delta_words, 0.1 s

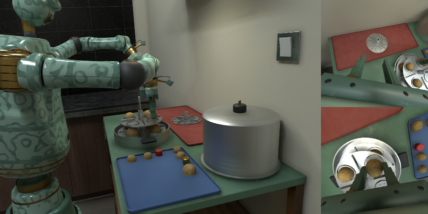R -52 280 1016, 0 100 0, 15 0 -99, 40. L -72 131 1324, 63 76 -14, -22 0 -97, 44. Base. Camera 399, -2 24 97, 100 6 0

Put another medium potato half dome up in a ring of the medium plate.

R down 11 away 1 close 10 L right 0 B500500500
